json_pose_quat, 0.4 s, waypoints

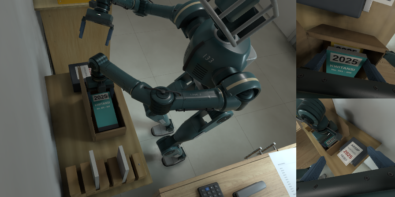R 511 -238 223, 40 65 -65, 85 -53 0, 110. L 528 -33 60, 0 19 -98, -100 0 0, 90. Base. Camera 667 561 1036, -30 -46 -84, -93 32 16
{"right": {"position": [0.511, -0.238, 0.223], "rotation": [0.204, -0.793, -0.441, -0.368], "gripper": 0.110}, "left": {"position": [0.528, -0.033, 0.060], "rotation": [0.066, -0.704, 0.704, 0.065], "gripper": 0.090}, "base": [0.000, 0.000, 0.000]}

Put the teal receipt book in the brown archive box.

{"right": {"position": [0.510, -0.238, 0.223]}, "left": {"position": [0.529, -0.035, 0.042], "rotation": [0.063, -0.704, 0.705, 0.062], "gripper": 0.105}}
